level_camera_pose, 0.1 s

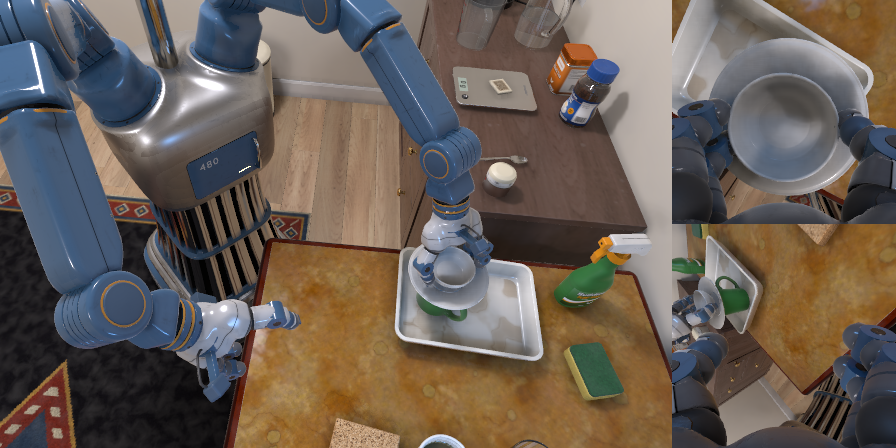R -75 596 225, 63 76 16, -71 65 -27, 87, tips 0 -55 116, 15 54 118, -16 54 117. L 247 673 403, 21 92 -34, -90 4 -44, 76, tips 0 50 116, 15 -49 118, -16 -49 118. Camera 1568, 5 81 58, 100 -6 0
R481649306563576516429565473087t500500500i500500500m500500500 L562668351521592466410504456076t500500500i500500500m500500500

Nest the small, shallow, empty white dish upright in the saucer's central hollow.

L562669351521592466410504456061t500494500i500506500m500505500
